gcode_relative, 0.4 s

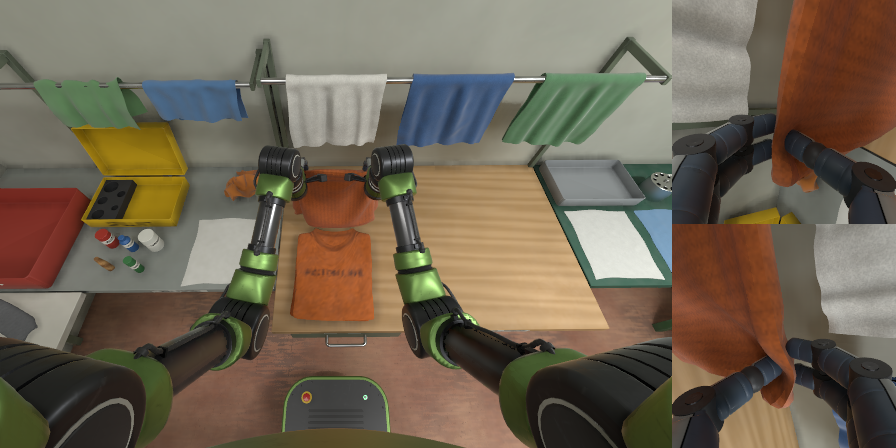R 698 -96 1166, 81 8 -59, 59 -11 80, 2, tips 0 -9 142, 12 10 145, -12 11 145. L 698 99 1166, 81 -7 -58, -59 -10 -80, 2, tips 0 7 141, 12 -12 145, -12 -12 145. Base. Head 0 58. Camera 105 0 1834, 53 0 -85, 0 -100 0

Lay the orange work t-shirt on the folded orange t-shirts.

T1 G91 G1 X-42.8 Y-0.2 Z-32.9 A-0.2 B2.1 C0.1 S0.0
T2 G91 G1 X-42.5 Y0.0 Z-32.9 A0.1 B2.2 C-0.6 S0.0
